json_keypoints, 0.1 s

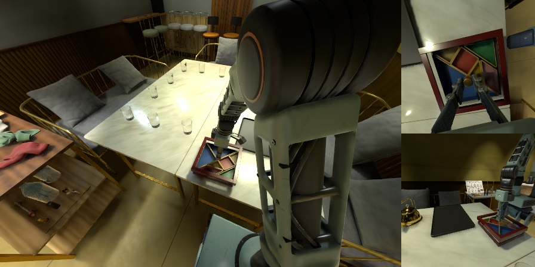R 382 223 93, 0 1 -100, -99 -10 -1, 25. Base. Camera -7 165 677, 62 26 -74, 38 -92 0
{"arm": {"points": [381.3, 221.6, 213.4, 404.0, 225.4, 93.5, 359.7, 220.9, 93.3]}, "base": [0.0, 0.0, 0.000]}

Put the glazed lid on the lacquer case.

{"arm": {"points": [381.4, 221.4, 201.6, 392.1, 223.9, 81.7, 371.8, 221.9, 81.6]}}
